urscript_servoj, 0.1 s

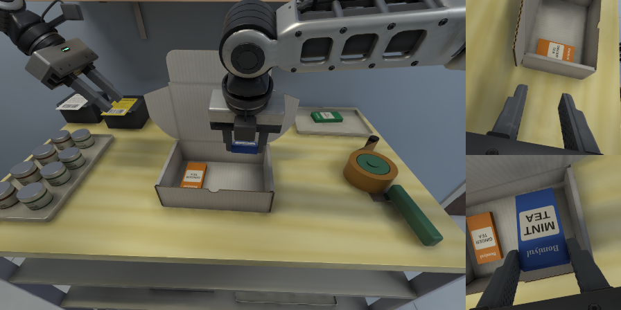R joints 110 19 -98 104 90 -84 -90, 443 -24 155, 31 -3 -95, -9 -100 0, 51. L joints 99 47 -87 60 128 -94 -77, 532 260 205, -6 -61 -79, -100 8 1, 36. Torso joints 308. Base. Head 0 41. Camera 124 0 409, 75 0 -66, 0 -100 0
servoj([1.9161, 0.3324, -1.7137, 1.8120, 1.5637, -1.4609, -1.5758]) # right
rq_move(138) # right
servoj([1.7241, 0.8287, -1.5227, 1.0410, 2.2369, -1.6464, -1.3356]) # left
rq_move(172) # left
set_torso([0.308])
set_base([0.000, 0.000, 0.0000])
set_head([-0.0009, 0.7209])

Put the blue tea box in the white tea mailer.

servoj([1.8595, 0.1769, -1.7382, 1.6911, 1.5197, -1.4231, -1.5335]) # right
rq_move(141) # right
servoj([1.7241, 0.8274, -1.5225, 1.0397, 2.2372, -1.6466, -1.3354]) # left
set_base([0.000, 0.000, 0.0001])
